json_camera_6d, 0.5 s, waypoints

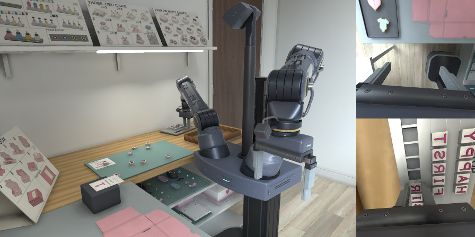R 68 61 1896, 4 97 23, -75 -12 65, 25. L 236 148 568, 4 97 23, -58 -17 80, 110. Base. Camera 1339, -4 -97 -23
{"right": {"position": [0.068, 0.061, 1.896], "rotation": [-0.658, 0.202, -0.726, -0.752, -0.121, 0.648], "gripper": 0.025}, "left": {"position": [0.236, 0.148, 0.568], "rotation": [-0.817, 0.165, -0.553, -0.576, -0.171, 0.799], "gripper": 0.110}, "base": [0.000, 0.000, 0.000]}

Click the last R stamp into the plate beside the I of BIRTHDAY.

{"right": {"position": [0.067, 0.058, 1.896], "rotation": [-0.655, 0.202, -0.728, -0.754, -0.127, 0.644], "gripper": 0.036}, "left": {"position": [0.236, 0.149, 0.568], "rotation": [-0.817, 0.165, -0.553, -0.576, -0.172, 0.799], "gripper": 0.110}, "base": [0.000, 0.000, 0.000]}
